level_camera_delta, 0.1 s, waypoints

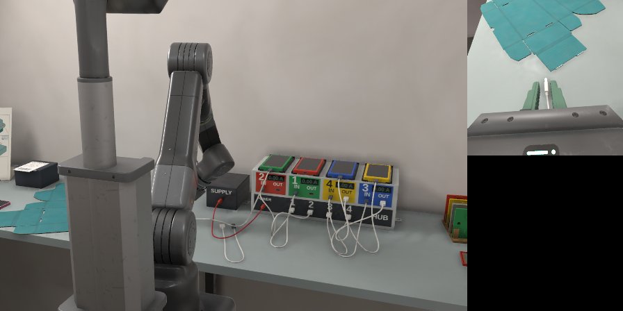R -191 582 1518, -68 70 22, 30 0 95, 19. Base. Camera 641, 0 27 96, 100 -1 0

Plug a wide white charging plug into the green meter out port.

R498509501 B499500500
